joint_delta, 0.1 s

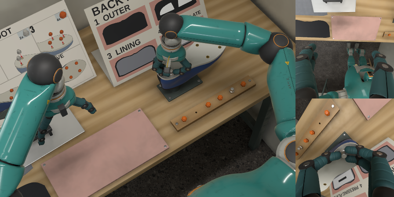R joints 110 57 -66 86 95 -98 3, 566 -163 140, 0 0 -100, 63 77 1, 7, tips 0 -16 129, 12 8 131, -12 8 131. L joints 137 74 -69 93 -61 115 -32, 454 223 358, 0 0 -100, 0 -100 0, 126, tips 0 75 145, 12 -74 147, -12 -74 147. Torso joints 393. Base. Camera -151 303 1386, 46 -24 -85, -52 -86 -4

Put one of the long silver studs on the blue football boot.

R497499501495498500784493t500506497i500494497m500496498 L500499500498499500499500
